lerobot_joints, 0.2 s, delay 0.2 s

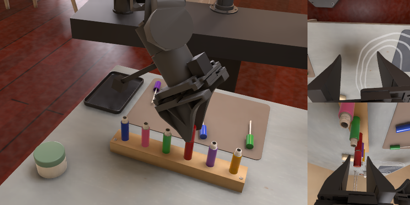R joints 22 55 52 42 62 -39, 577 -35 90, 24 59 -77, -93 38 0, 34. L joints 1 27 93 61 92 -1, 397 300 103, 0 4 -100, 3 100 4, 75. Camera 1019 -23 471, -79 -14 -60, -20 98 4
{"right_j1.pos": 21.8, "right_j2.pos": 55.5, "right_j3.pos": 52.2, "right_j4.pos": 42.4, "right_j5.pos": 62.4, "right_j6.pos": -38.5, "right_grip.pos": 46, "left_j1.pos": 1.2, "left_j2.pos": 26.8, "left_j3.pos": 92.7, "left_j4.pos": 60.6, "left_j5.pos": 92.2, "left_j6.pos": -0.8, "left_grip.pos": 100}

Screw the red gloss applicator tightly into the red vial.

{"right_j1.pos": 21.1, "right_j2.pos": 60.1, "right_j3.pos": 43.4, "right_j4.pos": 50.7, "right_j5.pos": 58.8, "right_j6.pos": -46.9, "right_grip.pos": 26, "left_j1.pos": 1.2, "left_j2.pos": 26.8, "left_j3.pos": 92.7, "left_j4.pos": 60.6, "left_j5.pos": 92.2, "left_j6.pos": -0.8, "left_grip.pos": 100}
